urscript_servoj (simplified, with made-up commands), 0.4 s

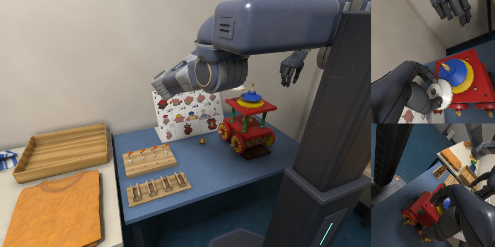R joints 84 90 -83 97 128 -97 -87, 334 -320 322, 0 0 -100, -26 97 0, 54, tips 15 12 124, 23 81 125, 6 81 126, -10 41 66, -21 39 59. L joints 10 70 -62 96 65 -82 8, 428 -95 324, 0 1 -100, -38 92 1, 29, tips 16 -25 124, 23 -67 125, 7 -71 125, -10 -42 56, -22 -42 51. Torso joints 658. Base. Camera -343 458 625, 82 -30 -49, -35 -94 -2
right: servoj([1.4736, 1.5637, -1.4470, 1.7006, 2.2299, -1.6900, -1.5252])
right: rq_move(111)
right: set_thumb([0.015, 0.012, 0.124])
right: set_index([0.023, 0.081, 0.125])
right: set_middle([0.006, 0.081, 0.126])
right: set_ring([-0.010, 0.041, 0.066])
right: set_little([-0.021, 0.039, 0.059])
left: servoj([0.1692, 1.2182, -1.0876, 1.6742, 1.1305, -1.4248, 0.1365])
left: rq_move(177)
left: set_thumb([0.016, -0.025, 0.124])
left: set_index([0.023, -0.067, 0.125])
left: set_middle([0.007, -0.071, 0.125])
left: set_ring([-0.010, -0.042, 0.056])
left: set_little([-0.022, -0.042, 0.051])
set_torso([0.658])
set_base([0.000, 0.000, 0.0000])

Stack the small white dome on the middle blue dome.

right: servoj([1.4730, 1.5630, -1.4476, 1.7014, 2.2295, -1.6886, -1.5244])
right: rq_move(110)
right: set_thumb([0.014, 0.012, 0.124])
right: set_middle([0.006, 0.082, 0.126])
right: set_little([-0.021, 0.040, 0.058])
left: servoj([-0.0403, 1.3680, -1.0332, 1.4974, 1.2209, -1.4368, 0.1109])
left: rq_move(216)
left: set_thumb([0.017, -0.042, 0.120])
left: set_index([0.022, -0.062, 0.123])
left: set_middle([0.006, -0.060, 0.122])
left: set_ring([-0.011, -0.042, 0.056])
left: set_little([-0.021, -0.041, 0.051])
set_base([0.000, 0.000, 0.0003])
